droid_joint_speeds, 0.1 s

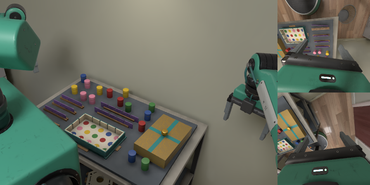R joints 100 46 -84 86 -84 103 -139, 647 -301 315, 0 0 -100, 0 -100 0, 110. L joints -40 79 65 121 102 -112 24, 358 506 287, 0 -11 -99, 4 99 -11, 110. Torso joints 626. Base. Camera -39 -472 858, 61 55 -58, 70 -72 5

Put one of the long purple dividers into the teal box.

[0.00, 0.00, 0.00, 0.00, 0.00, 0.00, 0.00, 0.00, 0.48, -0.11, -0.59, -0.06, -0.06, 0.06, -0.21, 0.00, 0.001, 0.000, 0.000, 0.00]
